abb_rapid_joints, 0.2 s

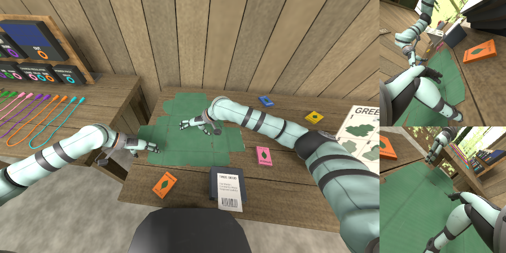R joints 63 39 -58 92 94 -65 0, 502 -24 53, 0 0 -100, 26 97 0, 81, tips 13 -31 89, 17 110 92, 3 110 91. L joints 27 65 -34 117 111 -59 -30, 392 184 49, 3 -17 -98, -17 97 -17, 81, tips 13 11 103, 17 -89 104, 3 -78 105. Torso joints 222. Base. Head 0 44. Camera 153 1 557, 61 0 -80, 0 -100 0
T_ROB_R: MoveAbsJ [62.9,39.0,-58.1,92.4,93.9,-64.8,-0.5], vmax, fine, tool0;
T_ROB_R: g_MoveTo 80.6;
T_ROB_R: Set_thumb [12.7,-31.2,89.2];
T_ROB_R: Set_index [17.4,110.4,91.8];
T_ROB_R: Set_middle [3.4,110.4,90.8];
T_ROB_L: MoveAbsJ [26.8,65.4,-33.6,117.0,110.7,-59.4,-30.3], vmax, fine, tool0;
T_ROB_L: g_MoveTo 80.6;
T_ROB_L: Set_thumb [12.9,10.5,102.9];
T_ROB_L: Set_index [16.8,-89.1,104.2];
T_ROB_L: Set_middle [3.4,-77.5,104.7];
Set_torso [221.9];
Set_base [0.0,0.0,0.0];
Set_head [0.0,43.9];

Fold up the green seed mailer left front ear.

T_ROB_R: Set_thumb [12.6,-31.5,89.3];
T_ROB_R: Set_index [17.7,113.2,88.0];
T_ROB_R: Set_middle [3.5,111.0,91.3];
T_ROB_L: g_MoveTo 59.6;
T_ROB_L: Set_thumb [12.8,10.6,102.9];
T_ROB_L: Set_index [13.7,-89.1,103.2];
T_ROB_L: Set_middle [5.4,-36.5,65.7];
Set_base [0.1,0.0,0.0];
